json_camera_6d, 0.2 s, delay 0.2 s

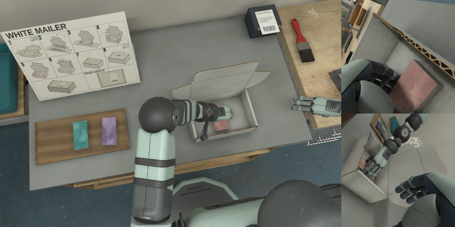R 447 -13 869, -21 1 98, -95 -25 -21, 67, tips 12 -1 105, 18 79 105, 3 79 106, -10 80 102. L 193 20 1033, -2 18 98, -98 18 -5, 53, tips 13 -6 105, 17 -72 105, 3 -72 105, -11 -72 102. Base. Camera 1006, -1 -31 -95
{"right": {"position": [0.447, -0.013, 0.869], "rotation": [-0.237, 0.969, -0.063, -0.948, -0.245, -0.205], "gripper": 0.067, "thumb": [0.012, -0.001, 0.105], "index": [0.018, 0.079, 0.105], "middle": [0.003, 0.079, 0.106], "ring": [-0.010, 0.080, 0.102]}, "left": {"position": [0.193, 0.020, 1.033], "rotation": [0.185, 0.968, -0.171, -0.983, 0.179, -0.050], "gripper": 0.053, "thumb": [0.013, -0.006, 0.105], "index": [0.017, -0.072, 0.105], "middle": [0.003, -0.072, 0.105], "ring": [-0.011, -0.072, 0.102]}, "base": [0.000, 0.000, 0.000]}

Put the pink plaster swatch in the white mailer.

{"right": {"position": [0.447, -0.013, 0.870], "rotation": [-0.237, 0.969, -0.064, -0.948, -0.245, -0.204], "gripper": 0.067, "thumb": [0.012, -0.001, 0.105], "index": [0.018, 0.079, 0.105], "middle": [0.003, 0.079, 0.106], "ring": [-0.010, 0.080, 0.102]}, "left": {"position": [0.193, 0.020, 1.032], "rotation": [0.185, 0.968, -0.172, -0.983, 0.179, -0.050], "gripper": 0.064, "thumb": [0.013, 0.001, 0.105], "index": [0.018, -0.079, 0.105], "middle": [0.003, -0.078, 0.105], "ring": [-0.011, -0.079, 0.102]}, "base": [0.000, 0.000, 0.000]}
